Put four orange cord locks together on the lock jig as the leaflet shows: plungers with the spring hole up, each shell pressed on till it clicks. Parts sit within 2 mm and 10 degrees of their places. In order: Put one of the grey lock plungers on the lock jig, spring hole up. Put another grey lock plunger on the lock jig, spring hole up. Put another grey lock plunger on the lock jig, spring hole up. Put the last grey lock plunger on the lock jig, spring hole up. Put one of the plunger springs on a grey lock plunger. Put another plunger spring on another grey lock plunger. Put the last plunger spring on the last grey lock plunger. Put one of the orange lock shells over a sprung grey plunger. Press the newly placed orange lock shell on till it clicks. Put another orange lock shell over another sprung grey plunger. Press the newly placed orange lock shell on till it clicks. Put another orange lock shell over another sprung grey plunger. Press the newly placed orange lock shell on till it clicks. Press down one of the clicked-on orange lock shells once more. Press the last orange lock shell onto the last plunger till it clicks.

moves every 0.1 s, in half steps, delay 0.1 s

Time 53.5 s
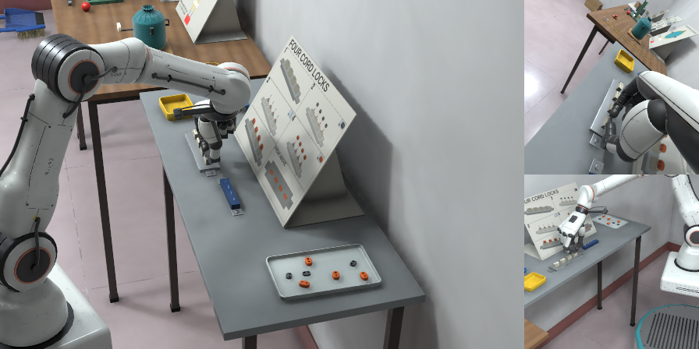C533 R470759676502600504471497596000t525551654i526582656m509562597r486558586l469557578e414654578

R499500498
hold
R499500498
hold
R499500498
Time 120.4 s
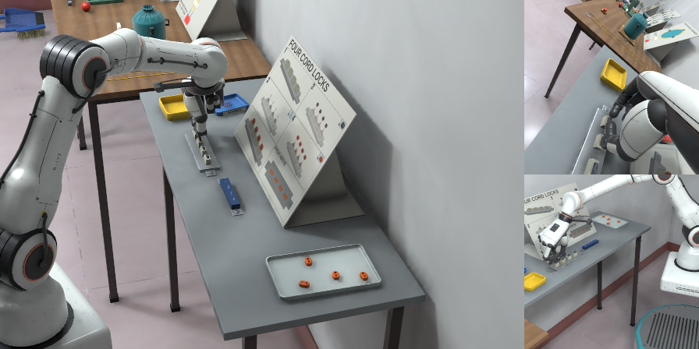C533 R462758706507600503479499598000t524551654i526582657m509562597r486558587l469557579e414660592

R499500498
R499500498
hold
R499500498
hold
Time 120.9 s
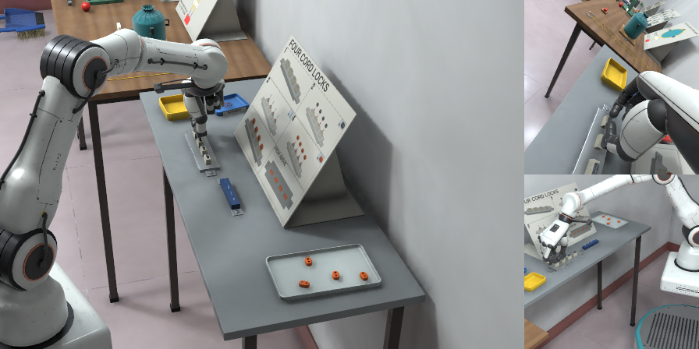C533 R462759706507600503479499598000t524551654i526582657m509562597r486558587l469557579e414660593

hold
R499500496
hold
R499498498
hold
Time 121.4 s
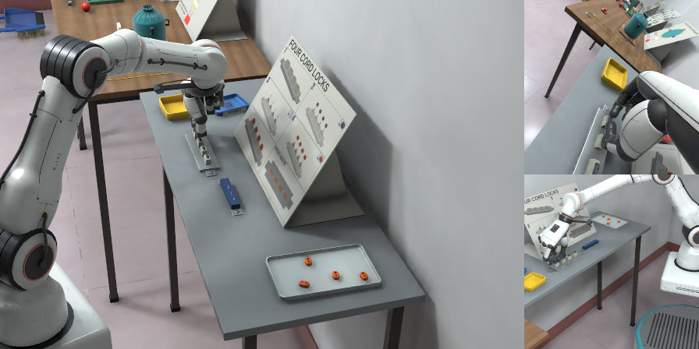C533 R462759706507600503479499598000t524551654i526582657m509562597r486558587l469557579e414660593

hold
hold
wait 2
Rt501501500l501500499
Rt500501500i500499500l501500500
Rt500499500i500501500l500500501
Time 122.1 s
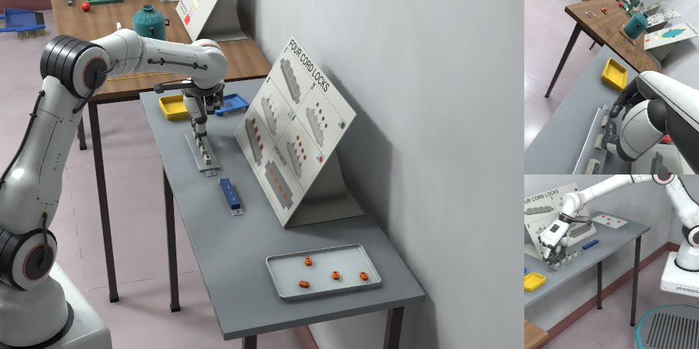C533 R462759706507600503479499598000t524551655i526582657m509562597r486558587l470557578e414660593

Ri500502500l500500501
Rt500498500i500503500
Rt500497500
hold
Rt500497500
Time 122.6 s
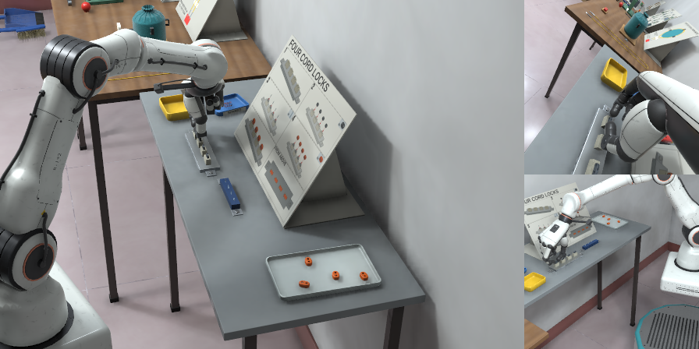C533 R462759706507600503479499598003t524549654i526585657m509562597r486558587l469557579e414660593

R501498496
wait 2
R499498498
hold
Rt500499501
Rt501502501i500498500m499500509r500499507l501498506
R499492498t501502500i500498499m499500508l501498505
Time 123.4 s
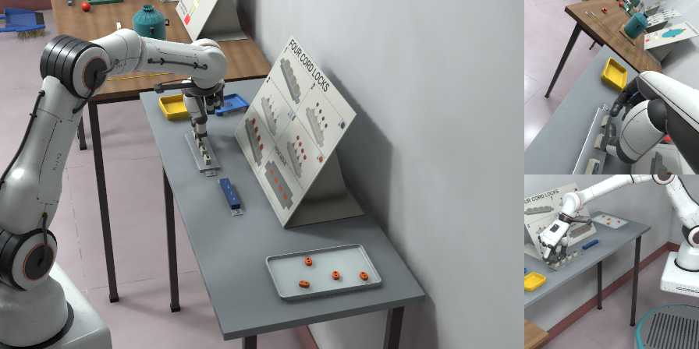C533 R462759706507600503479499598004t524548654i526585657m509562597r486558587l469557579e414660593

R499486498t501505499i501495498m500500504r500500503l501499502
R499476498t501508496i501492496m500500496r500500496l501501496
R502470493500502500500t501508497i501492497
R508468474502514499500t499497502i499502502m500501503r500500503l500500502
R517470450501528497500t499495503m500500503r500500503l500500502
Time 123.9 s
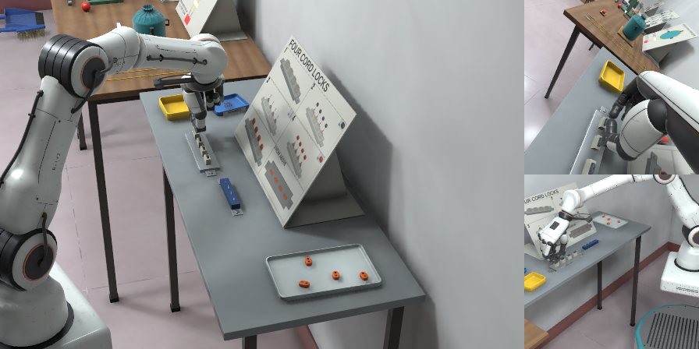C533 R462754705507600503481499598000t525557652i527577654m509561600r486557589l470556580e412658589

R523478429501544496500m500500503r500500503l500500503
R524488420503554495500m500500502r500500502l501500502
R520494428500550494500
R516498442498544494500r500500501
R514500453498540494500
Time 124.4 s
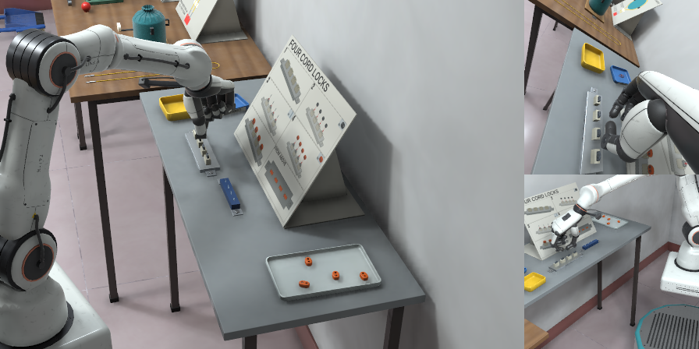C533 R468750687511599501522496597000t524551655i526582657m509561605r486557594l470556585e402649574

R513500456498538494500
R513498456498536494500
R513498458496536495500
R514498455496538495500
R516498453496540493500
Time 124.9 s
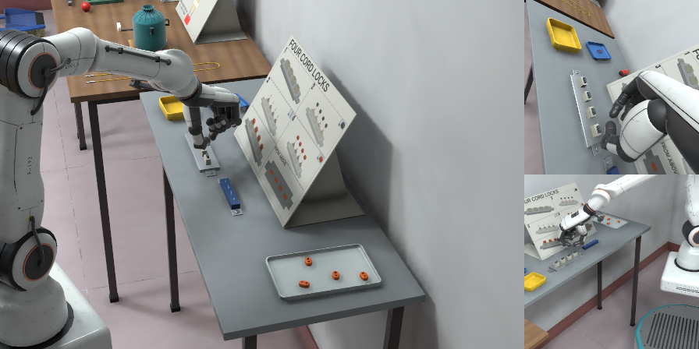C533 R472750676513599497555495583000t524551655i526582657m509561605r486557594l470556585e396647567

R516498448496544493500
R520498445496548493500
R524502433494554494500i501500500m499501501
R526508428494556494500
R525518435494550494500
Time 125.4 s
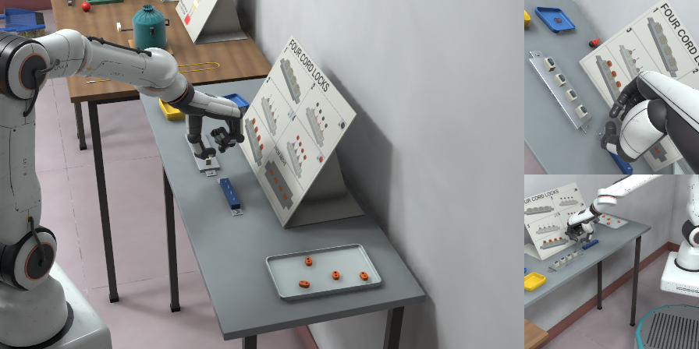C533 R477751659514598488586494551000t524551655i526582657m509562605r486557594l470556585e394646565

R518526454494538496500i499500500
R509528476494526496500m501500500
R503522491495514497500
R499510498
R500502500
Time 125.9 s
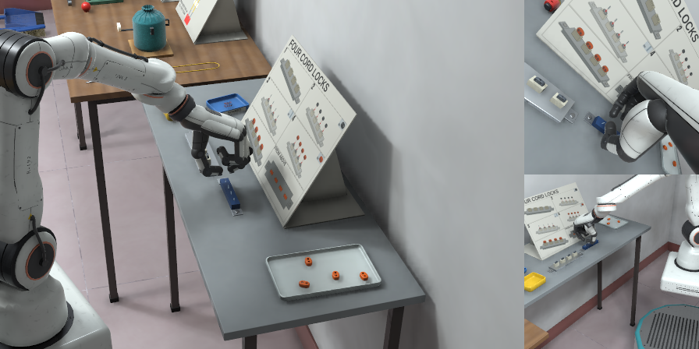C533 R481757651512598483596493527000t524551655i526583657m509562606r486557594l470556585e396647569

hold
hold
R499502498
R500506500
R501512502
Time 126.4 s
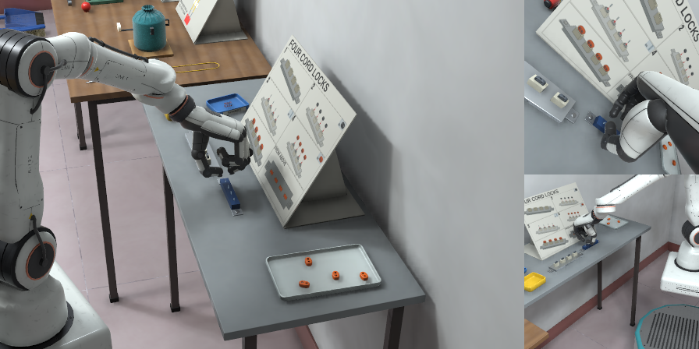C533 R481758651512598482596493527000t524551655i526583657m509562606r486557594l470556585e397648570

R501514502500502500500
R500512500
R501508497
R501504497
R499500498
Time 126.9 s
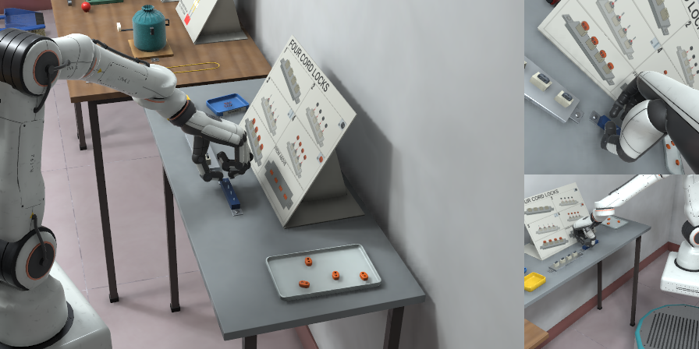C533 R481761652512598482596493526000t524551655i526583657m509562606r486557594l470556585e398648572

hold
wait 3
R501500497
hold
R499502498
hold
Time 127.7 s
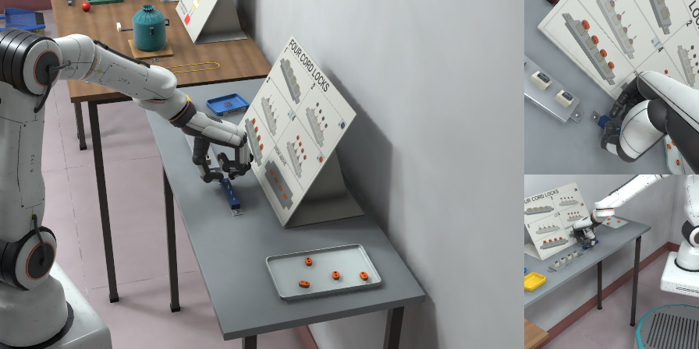C533 R481761652512598482596493526000t524551655i526583657m509562606r486557594l470556585e398648572

R499500498
R499500498
R499502498
hold
R499502498
hold
R499498498
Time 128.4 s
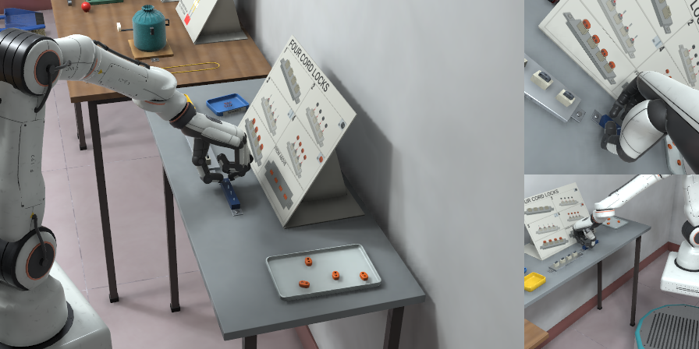C533 R481762652512598482596493526000t524551654i526583657m509562606r486557594l470556585e398648573

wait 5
R501498496
Rt500500501
hold
R501498497
R501498497
hold
Rt500503500i500497500
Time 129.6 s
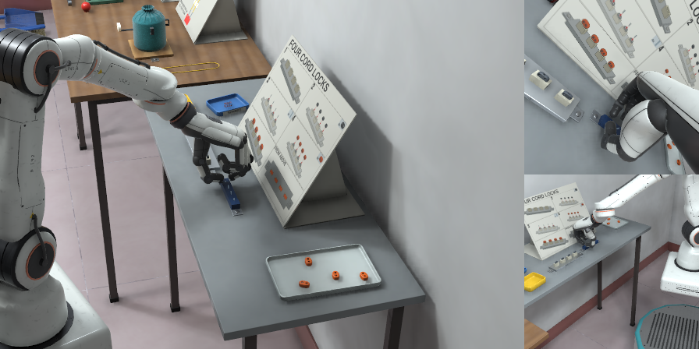C533 R481762652512598482596493526000t524551655i526583657m509562606r486557594l470556585e398648572

Rt500505500i501495500
Ri501494500
Rt500504500i500499500
Rt500504500i500500499
Rt500500499i500497498m499500499r500500499l500500499
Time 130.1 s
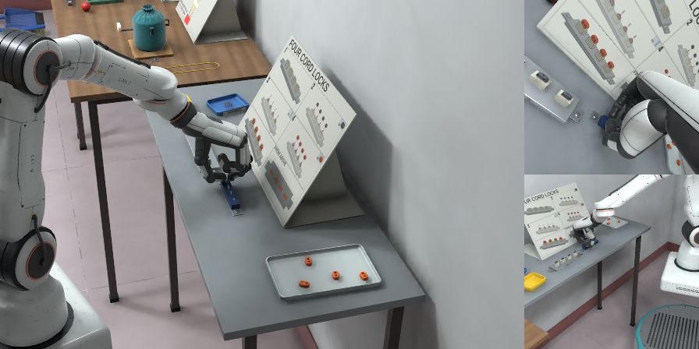C533 R481762652512598482596493526000t524557655i526580658m509562606r486557594l470556585e398648572

Rt501500498i501495498m500500496r500500496l500500497
Rm500499495r500500496l501500496
Rt500500499m500500495r500500496l501501496
R497500499500498500500m500500496r500501496
Rt500501500m500501496l500501497
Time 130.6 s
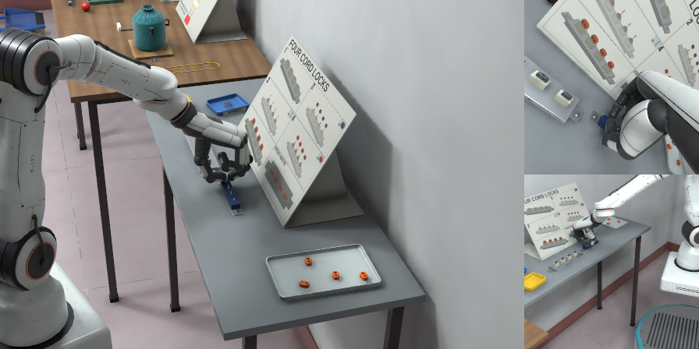C533 R481762652512598482596493527000t525556654i526580658m509562599r486557589l470557580e398648572

Rt500502500m500500496r500501497l500501497
Rm500500496r500501497l500501497
Rt500502499i501495497m500500497r500501497
Rm500501498r499501497l500500498
Rr499501498
hold
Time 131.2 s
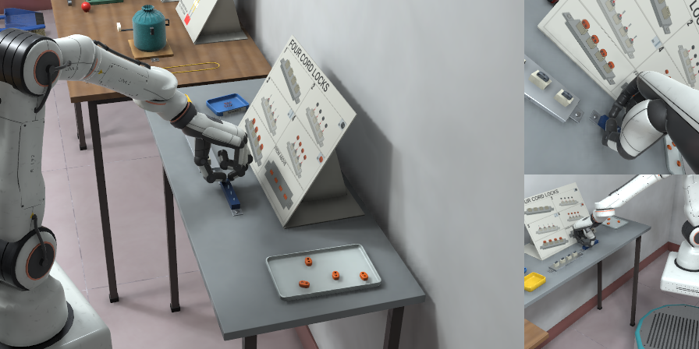C533 R481762652512598482596493527000t525557654i526580657m509563593r486559583l469558575e398648572

R497498499m500500499
R497496499
R497492499
R499488498i500498500
R501486497t500500501i500499500m500500501
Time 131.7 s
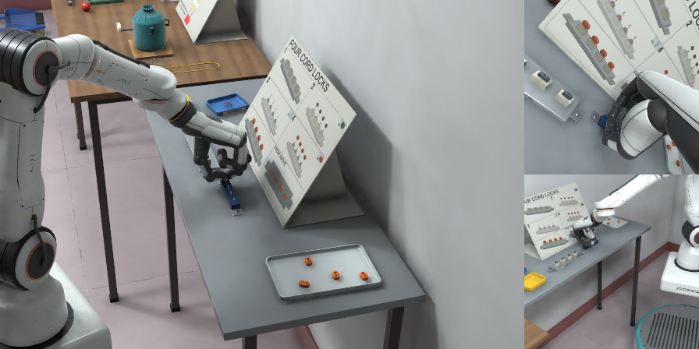C533 R481760652512598482596493527000t525557653i527576656m509563593r485559583l469558575e397648572

R499478498t500500501m500500502r500500501l501500501
R498470501t500501500m500500503r500500502l501500502
R495462510t500502499i500498499
R488464521m499500500r500501500l501500500
R480476536t500501500i500499500m500500499r500500499
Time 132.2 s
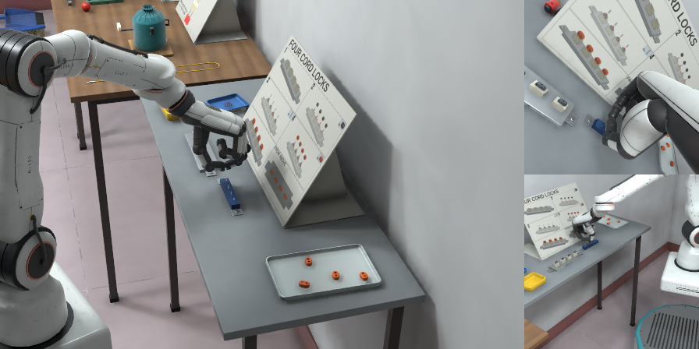C533 R480753654512598482596493527000t524557654i527576656m509563595r486559585l470558577e396647570

R474490549t500501500m500499500r500499500
R471498558m500500501r500499501l500500501
R470500556i500498499m500500502
R475500551
R479498543
